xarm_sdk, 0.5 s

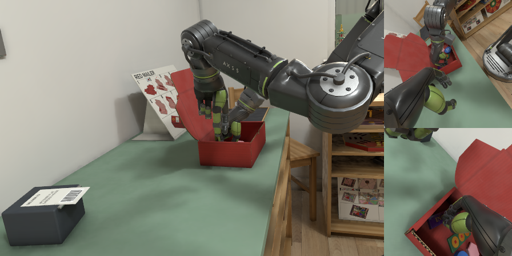R 510 60 811, 1 1 -100, 97 25 1, 0, tips 16 44 124, 23 51 125, 7 49 125, -10 43 57, -22 41 51. L 475 240 929, -2 18 -98, -15 97 18, 36, tips 15 -21 124, 24 -73 125, 6 -73 125, -10 -40 66, -21 -39 60. Base. Camera 244 954 1132, 38 -89 -25, -93 -36 -10
right.set_servo_cartesian([509.5, 60.2, 810.9, 179.2, -0.2, 104.7])
right.set_gripper_position(0)
right.move_thumb(15.6, 43.6, 123.6)
right.move_index(22.9, 51.0, 125.3)
right.move_middle(6.7, 49.4, 124.9)
right.move_ring(-9.8, 42.8, 56.5)
right.move_little(-22.0, 41.4, 51.3)
left.set_servo_cartesian([474.9, 240.2, 929.2, 169.7, 0.2, -171.2])
left.set_gripper_position(322)
left.move_thumb(15.1, -21.2, 124.2)
left.move_index(23.7, -72.7, 125.3)
left.move_middle(6.2, -72.5, 125.1)
left.move_ring(-9.5, -39.7, 66.0)
left.move_little(-21.5, -38.9, 60.1)
base.move(0.0, 0.0, 0.0)

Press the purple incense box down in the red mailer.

right.set_servo_cartesian([506.0, 45.0, 803.8, 180.0, 0.3, 104.4])
right.move_thumb(16.9, 56.4, 118.7)
right.move_index(21.5, 45.4, 123.1)
right.move_middle(5.9, 43.8, 122.1)
right.move_ring(-10.8, 42.8, 55.5)
right.move_little(-21.7, 41.4, 51.2)
left.set_servo_cartesian([474.8, 239.8, 929.2, 169.6, 0.2, -171.2])
left.set_gripper_position(319)
left.move_thumb(14.4, -21.0, 124.6)
left.move_index(23.7, -72.4, 125.0)
left.move_middle(6.3, -72.7, 125.1)
left.move_ring(-9.6, -39.7, 65.9)
left.move_little(-20.9, -39.2, 59.7)
base.move(0.0, -0.1, 0.0)
